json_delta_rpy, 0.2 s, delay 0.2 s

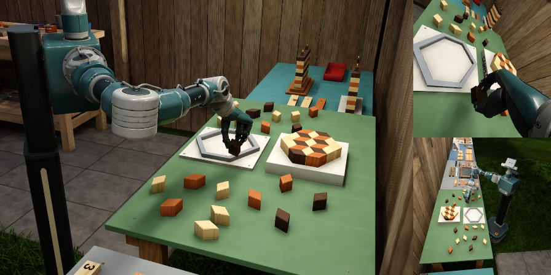R 470 -259 107, 0 -1 -100, 93 36 0, 30, tips 15 24 124, 24 68 126, 6 69 125, -10 43 56, -22 41 51. Base. Camera -20 -1319 650, 32 85 -41, 94 -35 1

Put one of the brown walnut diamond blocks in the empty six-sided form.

{"arm": {"position": {"x": -7.5, "y": 38.7, "z": -7.0}, "rotation": {"roll": -0.4, "pitch": -0.2, "yaw": 8.3}, "grip": 0.16}}
